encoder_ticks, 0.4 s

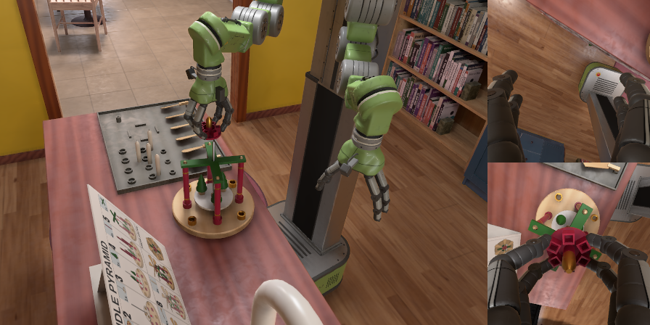R joints -37 24 65 22 59 -146 -92, 496 136 273, 0 -1 -100, -99 -12 0, 41, tips 19 -28 146, 18 29 146, -18 29 146, -18 -29 146. L joints 47 -26 96 46 65 -155 124, 332 499 236, 1 0 -100, 27 -96 0, 126, tips 18 74 147, 18 -74 147, -18 -74 147, -18 74 147. Torso joints 797. Base. Camera 965 945 879, -47 -64 -61, -83 56 4
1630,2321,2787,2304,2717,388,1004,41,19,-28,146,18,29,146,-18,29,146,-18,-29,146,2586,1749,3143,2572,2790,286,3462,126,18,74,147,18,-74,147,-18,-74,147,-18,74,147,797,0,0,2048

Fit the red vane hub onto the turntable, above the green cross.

1607,2386,2709,2306,2694,422,959,26,19,0,135,18,-10,128,-18,-10,129,-18,11,128,2586,1748,3148,2568,2792,284,3464,126,18,74,147,18,-74,147,-18,-74,147,-18,74,147,796,0,0,2048
